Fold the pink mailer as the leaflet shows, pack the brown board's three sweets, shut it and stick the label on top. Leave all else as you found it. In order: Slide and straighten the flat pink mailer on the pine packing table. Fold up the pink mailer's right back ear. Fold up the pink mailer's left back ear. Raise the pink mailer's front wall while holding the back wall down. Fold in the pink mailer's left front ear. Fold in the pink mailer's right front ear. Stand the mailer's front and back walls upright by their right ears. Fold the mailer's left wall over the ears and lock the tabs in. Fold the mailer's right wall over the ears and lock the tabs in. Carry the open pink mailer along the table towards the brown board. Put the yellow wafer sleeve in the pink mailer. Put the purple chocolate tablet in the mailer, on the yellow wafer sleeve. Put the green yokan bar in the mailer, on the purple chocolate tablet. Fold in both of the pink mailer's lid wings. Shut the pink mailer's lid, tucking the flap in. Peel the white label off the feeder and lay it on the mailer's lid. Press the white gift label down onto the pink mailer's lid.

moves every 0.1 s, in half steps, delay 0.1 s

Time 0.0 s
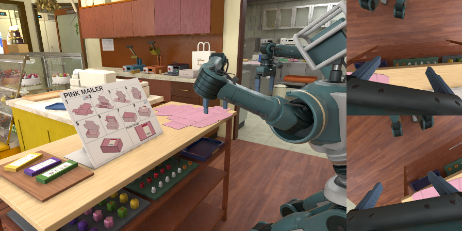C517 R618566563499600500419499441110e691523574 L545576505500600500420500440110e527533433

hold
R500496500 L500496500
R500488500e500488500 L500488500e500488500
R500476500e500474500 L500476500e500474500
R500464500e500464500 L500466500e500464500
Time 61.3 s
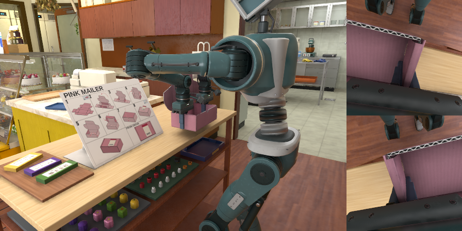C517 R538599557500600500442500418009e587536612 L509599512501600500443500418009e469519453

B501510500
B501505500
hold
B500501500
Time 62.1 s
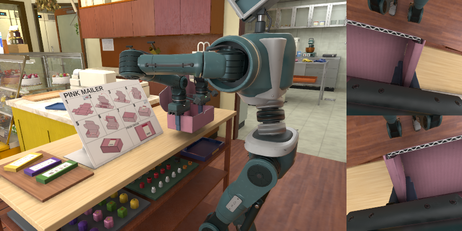C517 R534599552500600500442500418009e583536607 L505599508501600500443500418009e465519449

B500506500
B501507500
B501507500
B501508500
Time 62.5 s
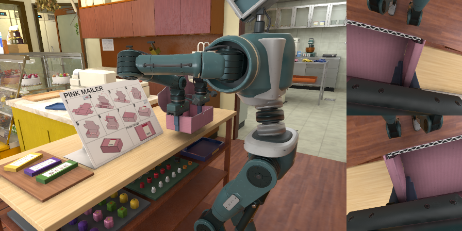C517 R532599550500600500442500418009e582536605 L503599506501600500443500418009e464519447

B500508500
B500509500
B501509500
B501510500
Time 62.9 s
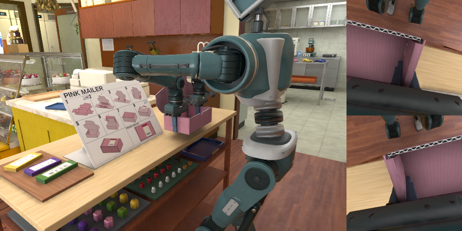C517 R530599548500600500443500418009e580536603 L501599503501600500443500418009e462519444

B501510500
B501510500
B501511500
B501511500
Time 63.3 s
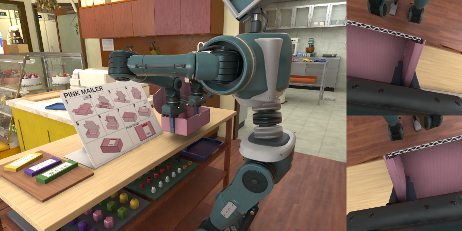C517 R527599544500600500443500418009e577536599 L498599500501600500443500418009e459519441

B501511500
B501510500
R500500500 B501510500
B501510500
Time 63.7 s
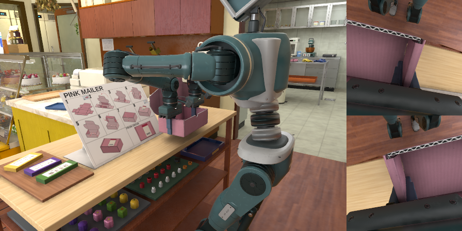C517 R524599541500600500443500418009e574536596 L495599496501600500443500418009e456519437

B500510500
B500510500
B501509501
B501509501
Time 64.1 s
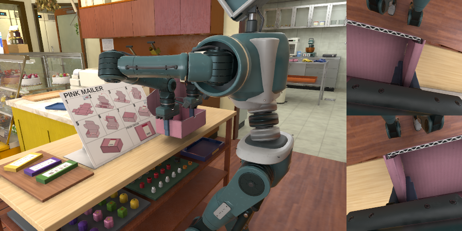C517 R521599537500600500443500418009e571536592 L492599493501600500443500418009e453519433

B501508500
B501507500
B500506500
B500506500
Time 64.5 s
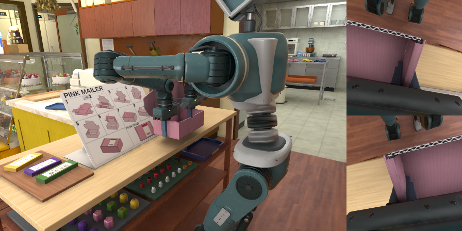C517 R519599534500600500443500418009e568536590 L490599490501600500443500418009e450519431

B500505500
B501504500
B501503500
hold
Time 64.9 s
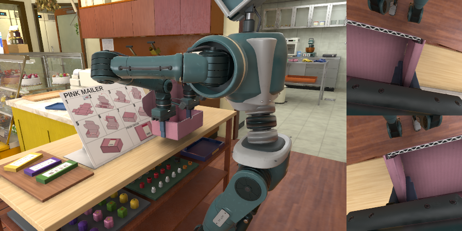C517 R517599533500600500443500418009e567536588 L489599488501600500443500418009e449519429

B500501500
hold
hold
hold
hold
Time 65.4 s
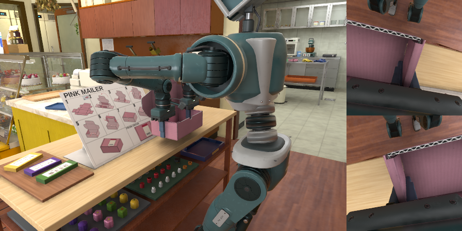C517 R517599532500600500443500418009e566536587 L488599488501600500443500418009e449519428

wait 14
B500502500
B500505500
B500510500
B499514500
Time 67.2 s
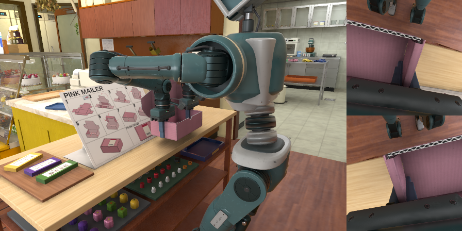C517 R516599531500600500443500418009e566536587 L487599487501600500443500418009e448519428

B499519500
B499523500
B499527500
B499529500
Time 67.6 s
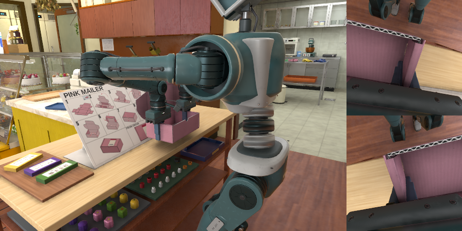C517 R511599524500600500443500418009e562536580 L483599479501600500443500418009e444519421

B499532500
B499534500
B499536500
B499537500
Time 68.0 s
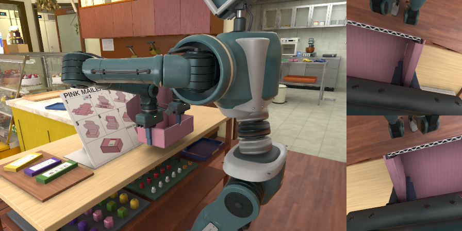C517 R503599512500600500443500418009e554536569 L475599467501600500443500418009e436519410

B499537500
B499537499
B499536499
B499535500
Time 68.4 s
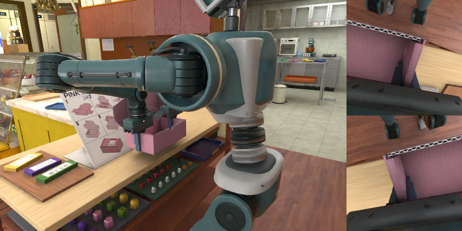C517 R495599498500600500443500418009e545536555 L466599454501600500443500418009e427519396

B499533500
B499531500
B499527500
B499524500
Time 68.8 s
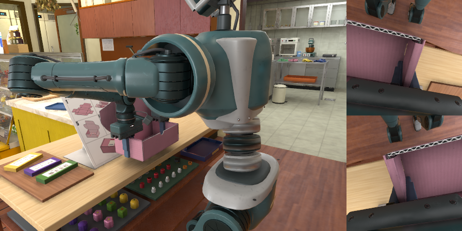C517 R487599486500600500443500418009e537536543 L458599442501600500443500418009e419519384

B499520500
B500516500
B500512500
B500508500
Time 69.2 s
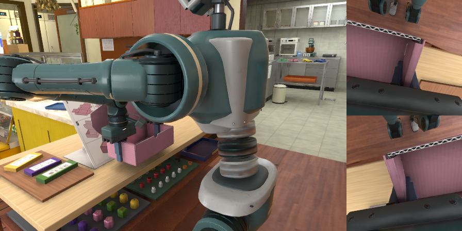C517 R482599479500600500443500418009e532536535 L453599435501600500443500418009e414519376

hold
hold
hold
R497522520500498500500 L499520518
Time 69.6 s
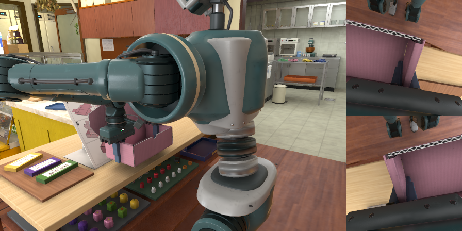C517 R481599479500600500443500418009e531536533 L453599434501600500443500418009e413519375

R492542536500496500500 L497542532500498503500
R494544535 L498544531
R497534520 L502534519501500502500
R500522507 L500522507
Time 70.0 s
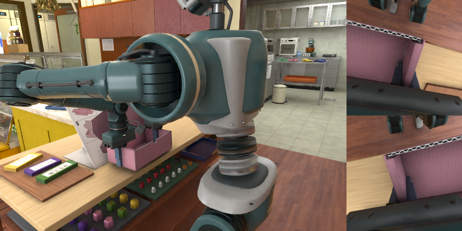C517 R480606485500600500444500417009e534539534 L452606439500600499444499417009e414524380

R501512502500500500511 L500514503501500502511
R500506500 L500506500
hold
hold
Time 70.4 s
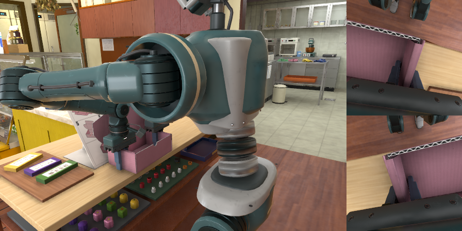C517 R480609485500600500444500417020e535540534 L452609440500600500444500417020e414526382

R500496500 L500496500
R502462499 L502462499
R502422499e502484503 L502422499e496452488
R503402500e500450510 L502402499e496440485
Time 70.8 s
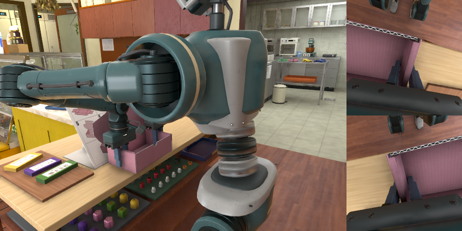C517 R480603485500600500444500417020e535539534 L452603440500600500444500417020e414524381

R504410499502500499480e492440509 L502408499497500500480e500446490
R502446499511500492500 L503446500488500507500
R500486500519500486500 L501486502480500513500
R498512501514500489500 L500512503486500511500
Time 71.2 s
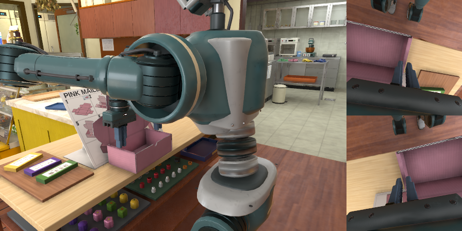C517 R481588485503600505444506417006e533530535 L453588440496600494444493417004e414513381

R500524500 L500524500
R502526499 L502528499
R500528500 L500528500
R501538502 L499538498
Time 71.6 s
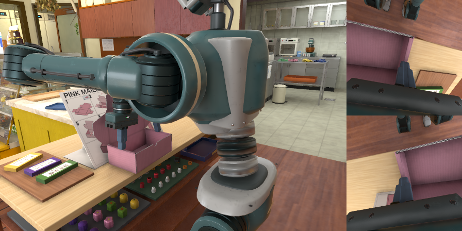C517 R481590485506599510444512418000e528530534 L453591440492599491445488418000e415514387

R501548502 L499546498
R503550500 L499548498498500497500
R494504505499500498500 L494504505499500498510
L494504505500500500505
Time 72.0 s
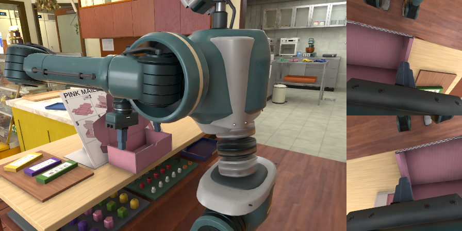C517 R481591485506599511445512418000e528531533 L453591440492599490445487418000e415514387

hold
hold
L500506500
hold
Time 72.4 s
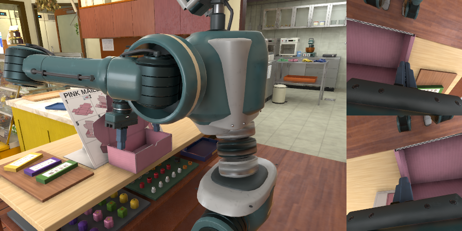C517 R480590485506599511445512418000e528531533 L452590441491599490445487418000e415514387

R500494500 L500494500
R500476500 L500474500
R500470500 L498470501
L500484500
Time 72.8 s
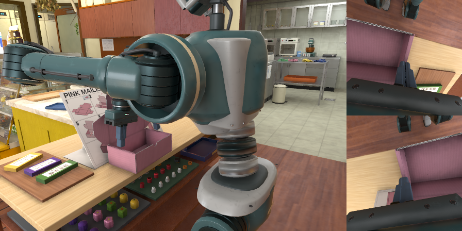C517 R480587485506599510445512418000e528530533 L452587441491599490445487418000e415513387

hold
R500500500
R500500500
L500512497499500498500
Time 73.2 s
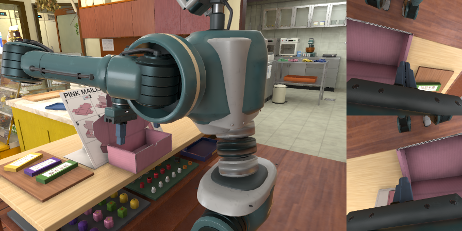C517 R480586485506599510445512418000e528529534 L452586441492599490445487418000e415512386

L500528493499498496500
L498536494
L500536497
L500536497e502512509
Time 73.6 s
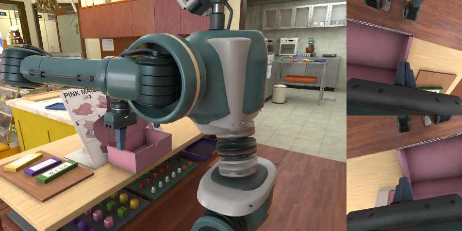C517 R480586485506599510445512418000e528529534 L452590440493599490445488417000e415515386

L500546497e500518507
L499550496
R497502502 L497502502500500500500
R495498504
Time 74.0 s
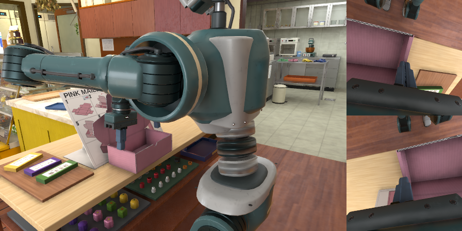C517 R480586485506599510445512418000e528529534 L452591440493599490445488417000e415514386

hold
hold
hold
R503480508497472500535 L499480498
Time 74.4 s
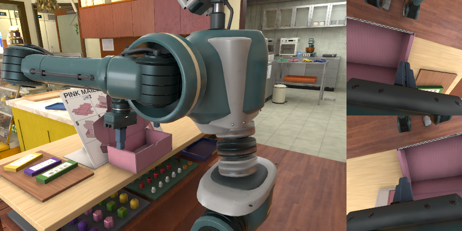C517 R480586485506599510445512418000e528528534 L452590441492599491445488417000e415514386

R506458515494442502500 L496458491499500498540
R510450523494430502500 L478460457500500500540
R509454528494430502500 L456480418500500500540e486482395
R504456532494432502500 L444494395500500500540e494490372
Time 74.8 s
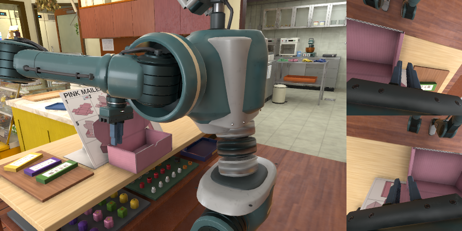C517 R482577489501600508482508402024e533524536 L449584434493599490445488417017e414511380

R504458535493430500500 L438500394500502500540e505498361
R506460538493430500500 L424502412500506500540
R504460539494430502500 L408500437501514502532
R503462538496432501500 L395500484505532504500
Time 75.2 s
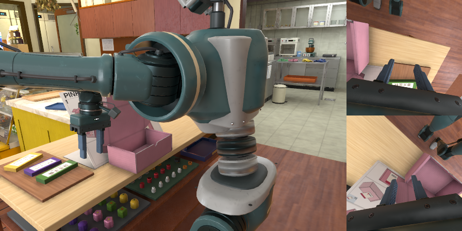C517 R483568497497600502534503406035e544520539 L433584413493599492442489419053e415511351

R504460539496430501500e535484504 L389502526510546503500
R503460540493430500500e530484503 L390502553510554503500e495498516
R503464538493434500500 L392502563510556503500e490498533
R504478522496458501500 L394502565511554504500e488502541
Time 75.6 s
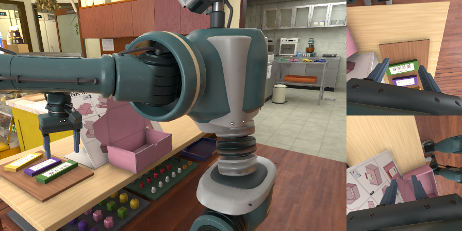C517 R483559505496600495576500435035e552517539 L410584419490600502418493443071e417512344

L394502565511554504500
L392500566511554504500
R497502500 L395502566512554503500
L398502567512554503500
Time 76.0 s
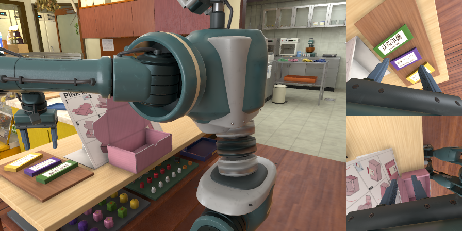C517 R484557507496600494583500445035e553517539 L386584433491599513402494479071e414514354

L401504564511552504500e492526583
L415518556510548503500e499530588
L432532546510542503500
L448538537508536504500
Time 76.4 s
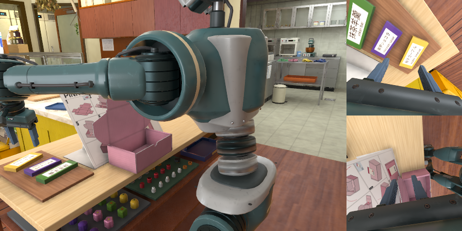C517 R484557507496600494583500445035e553516539 L366587445497597523401494515071e413519371

L471522524504522502500
L494508512
L501500504
hold
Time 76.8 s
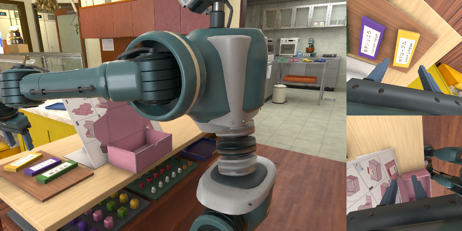C517 R484557507496600494583500444035e553517539 L361591448500597526404492528071e414525383

R500500500 L500510500
L500542500
L499570498
L500568500
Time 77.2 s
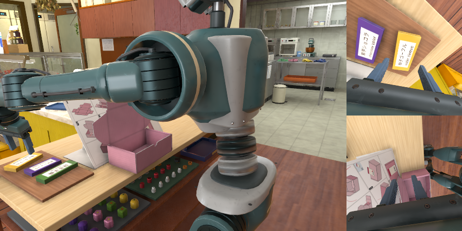C517 R484557507496600494583500444035e553517539 L361597448499596526404492528071e415528383

L500546500501500502481
L500522500
hold
hold
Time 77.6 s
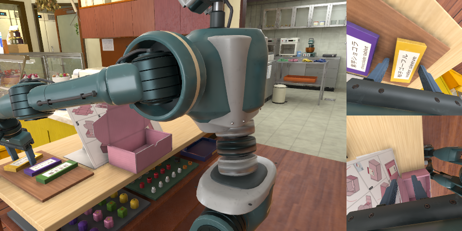C517 R484557507496600494583500444035e553517539 L360605448499596527404491527071e416534386

hold
hold
L502488499
L504438499e486460478
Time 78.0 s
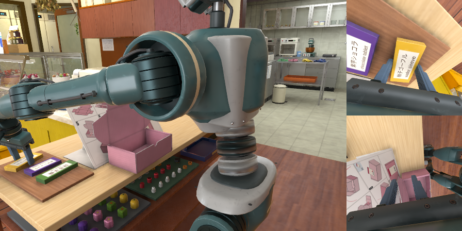C517 R484557507496600494583500444035e553517539 L361605448499596527404491528054e416534386

L511396494e482438453
L536410478500502500500e482442426
L561446462499504498500e489456408
L578468451499506496500e496466401
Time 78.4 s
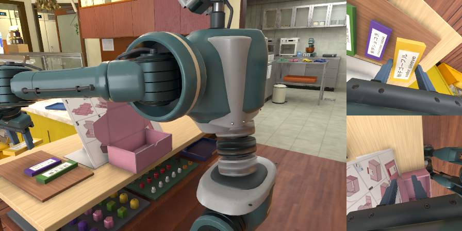C517 R484557507496600494583500444035e553517539 L366588445499596526405491529054e413523375

L595484444499508496500
L611496434499510496500
L617498430499510496500
L619500428499510496500e528494404
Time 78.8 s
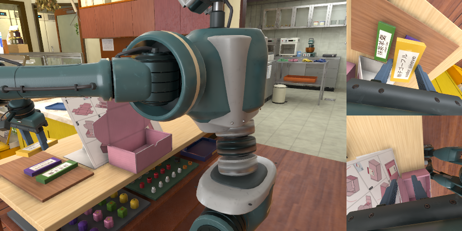C517 R484557507496600494583500444035e553517539 L388584432502597526406493534054e414518353

L617500432499510496500e532492413
L618498431499510496500
L618498431498510497500
L617498442498510497500
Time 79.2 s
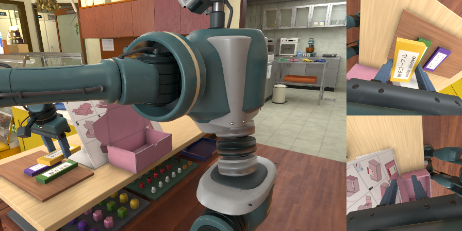C517 R484557507496600494583500444035e553517539 L413584417506597525409495541054e422517332

L623502470498512494500
L617502512498512494500
L598504564498510497500e452492586
L583506600498510497500e434488632
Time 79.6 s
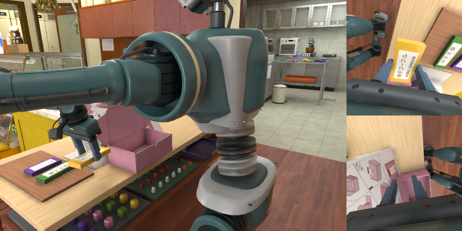C517 R484557507496600494583500444035e553517539 L438584414510597523412497548054e425519326

L575504614499510496500e444492652
L572504616499510496500
L572504616500508497500
L573504618502506499500
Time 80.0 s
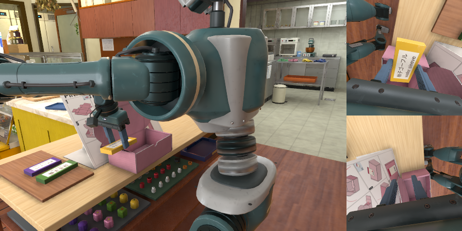C517 R484557507496600494583500444035e553516539 L455585439514597521416500554054e414517357

L572504619e514508652
L560504600e523504620
L532502553
hold
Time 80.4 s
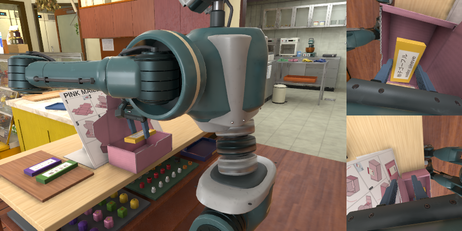C517 R484557507496600494583500444035e553516539 L469586461514597521417500556054e416519389

L498498501
hold
L498512501
L498544501
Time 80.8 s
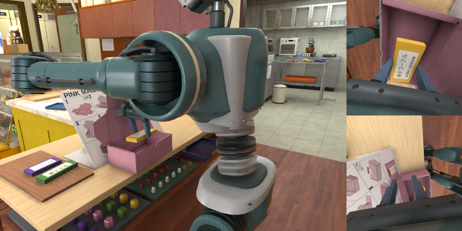C517 R484557507496600494583500444035e553516539 L469586461514597521417500556054e416519391

L498570501
L500580500
L500574500
L499554498500500500500e505522506
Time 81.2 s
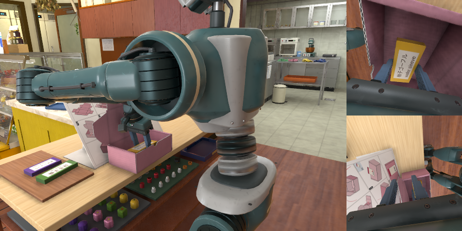C517 R484557507496600494583500444035e553517539 L469601461514597521417500556054e417527392

L499532498500500500513e504512505
L498514501
hold
hold
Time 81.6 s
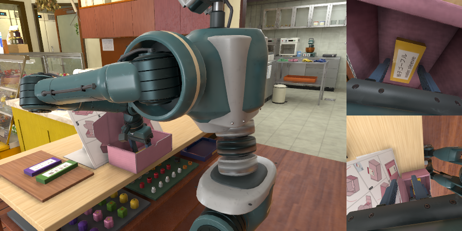C517 R484557507496600494583500444035e553517539 L468607461514597521417500556067e418531392

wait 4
L500498500
hold
hold
hold
L499444498
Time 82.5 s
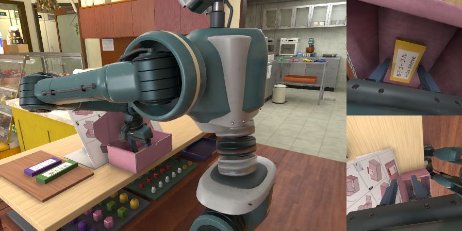C517 R484557507496600494583500444035e553517539 L468607461514597521417500556067e418531392

L495392494
L478388467
L461416434
L443450410e482462383
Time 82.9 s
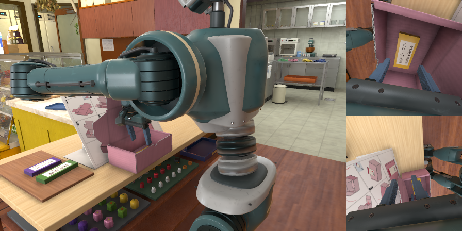C517 R484557507496600494583500444035e553517539 L466590458514597521417500556067e415521387

L434480395
L432498389496498501500
L430502387491498504500
L429502388489498506500
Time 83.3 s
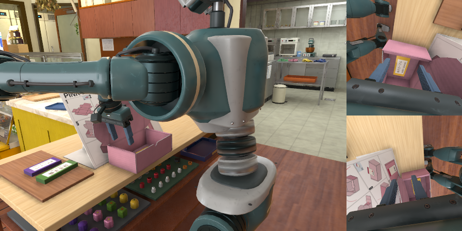C517 R484557507496600494583500444035e553517539 L453583437514597521417500555067e413517359

L426502391489498506500
L413504408489498506500e540496403
L396504435489498506500
L388504487491498504500
